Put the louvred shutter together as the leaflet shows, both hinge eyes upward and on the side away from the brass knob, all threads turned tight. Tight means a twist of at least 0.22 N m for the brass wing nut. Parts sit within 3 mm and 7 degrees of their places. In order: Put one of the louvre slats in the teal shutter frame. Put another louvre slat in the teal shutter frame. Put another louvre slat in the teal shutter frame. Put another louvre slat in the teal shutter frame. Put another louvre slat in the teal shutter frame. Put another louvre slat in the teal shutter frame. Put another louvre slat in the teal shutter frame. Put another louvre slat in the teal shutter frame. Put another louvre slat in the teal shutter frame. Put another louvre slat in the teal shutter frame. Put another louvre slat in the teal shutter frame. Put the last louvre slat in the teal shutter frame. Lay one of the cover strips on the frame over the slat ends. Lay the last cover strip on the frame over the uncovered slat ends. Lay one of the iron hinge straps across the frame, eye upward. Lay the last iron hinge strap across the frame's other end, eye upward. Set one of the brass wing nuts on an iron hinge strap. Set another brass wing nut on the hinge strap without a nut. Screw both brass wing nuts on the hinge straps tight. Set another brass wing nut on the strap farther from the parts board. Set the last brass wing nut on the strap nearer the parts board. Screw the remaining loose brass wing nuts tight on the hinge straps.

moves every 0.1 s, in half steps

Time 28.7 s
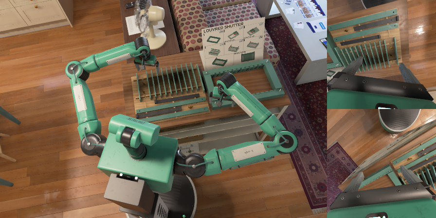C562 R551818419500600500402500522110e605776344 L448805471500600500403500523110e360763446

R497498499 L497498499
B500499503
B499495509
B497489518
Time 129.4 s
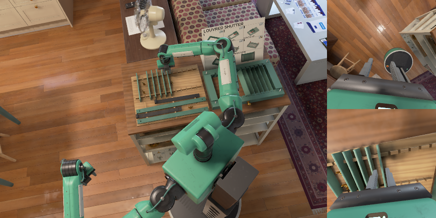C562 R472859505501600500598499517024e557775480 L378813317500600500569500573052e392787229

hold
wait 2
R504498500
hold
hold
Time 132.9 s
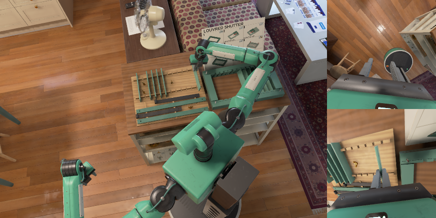C562 R522851502478597496596522517006e614787463 L378813317500600500569500573052e392786229

R621502491497498516500
R622504490497500516500e588572409
R620504489497500516500
R618504490497500514500
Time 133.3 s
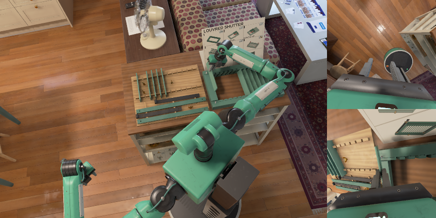C562 R545851501468594495593533517006e634802443 L379813317500600500569500573052e392786229

R622504490497500514500e551556413
R623502492497500516500e542552414
R622502490497500516500e532550420
R621502491497500514500e523538431
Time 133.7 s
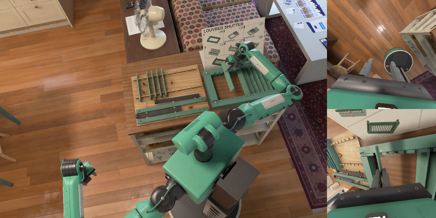C562 R574852499456589493588545516006e643814424 L379813317500600500569500573052e391786229

R621504491497500514500e518530440
R617504493497500514500e513522450
R606508492497500514500e509518460
R578520492498500511500e505514473
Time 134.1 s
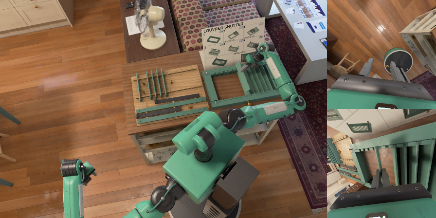C562 R598854497446584491583554515006e646820412 L379813317500600500569500573052e391786229

R548530493499500509500e502512482
R515530494e499512492
R496526495
R492512496500500500500
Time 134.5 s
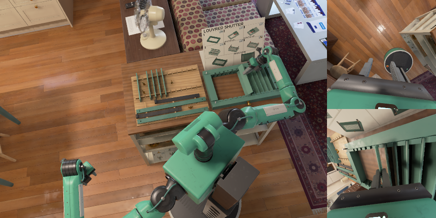C562 R601861496444582491581557515006e647822410 L378813317500600500569500573052e391786229

R499502496
R501498497
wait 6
R499498498
hold
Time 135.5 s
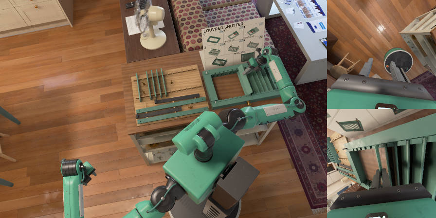C562 R600861496444582490581557515006e647822409 L379813317500600500569500573052e391786229

hold
hold
R497504497
R492508496499500498500
R490510495
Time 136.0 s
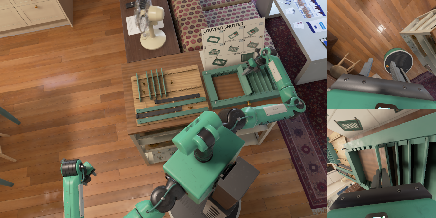C562 R599862496445583490581556514006e646822409 L379813317500600500569500573052e391786229

R490510497
R492512496
R492512496
R488518496
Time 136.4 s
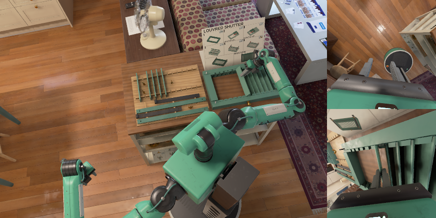C562 R597865495445583490582556514006e646823409 L379813317500600500569500573052e391786229

R481524494e496512500
R479526495e494514502
R482524496
R488512496
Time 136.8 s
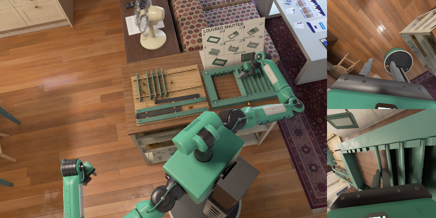C562 R594871495445583490582556514006e646825410 L379813317500600500569500573052e391786229

hold
hold
hold
R499498498500500500510
R499498498500500500506
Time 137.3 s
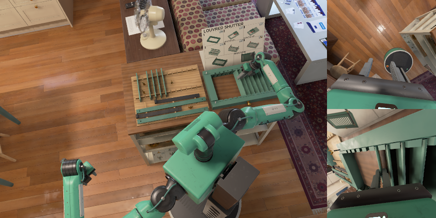C562 R593871495445583490582556514016e646825410 L379813317500600500569500573052e391786229

hold
hold
R508490499
R517474500
